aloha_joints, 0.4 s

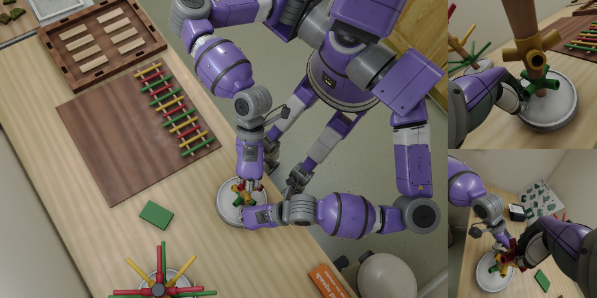R joints 127 26 -92 109 80 -60 45, 463 67 248, -3 2 -100, 71 70 0, 28, tips 16 24 125, 24 66 126, 6 67 126, -10 41 65. L joints 72 53 -63 109 65 -53 24, 479 113 42, -15 -20 -97, -85 52 2, 7, tips 15 -36 124, 24 -58 125, 6 -58 126, -10 -41 66. Torso joints 459. Base. Camera 817 237 1266, -32 -25 -92, -72 69 6
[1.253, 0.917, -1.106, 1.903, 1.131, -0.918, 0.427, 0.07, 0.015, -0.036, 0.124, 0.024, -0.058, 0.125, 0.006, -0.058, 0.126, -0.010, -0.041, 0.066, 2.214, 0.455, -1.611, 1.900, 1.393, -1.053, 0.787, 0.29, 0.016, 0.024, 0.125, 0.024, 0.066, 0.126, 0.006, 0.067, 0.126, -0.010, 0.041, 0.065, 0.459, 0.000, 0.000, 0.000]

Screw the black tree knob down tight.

[1.244, 0.908, -1.116, 1.885, 1.136, -0.915, 0.419, 0.16, 0.015, -0.036, 0.124, 0.024, -0.058, 0.125, 0.007, -0.074, 0.132, -0.010, -0.041, 0.066, 2.206, 0.461, -1.602, 1.888, 1.419, -1.040, 0.723, 0.13, 0.015, 0.037, 0.121, 0.023, 0.061, 0.124, 0.006, 0.060, 0.123, -0.010, 0.041, 0.061, 0.459, 0.000, 0.000, 0.000]
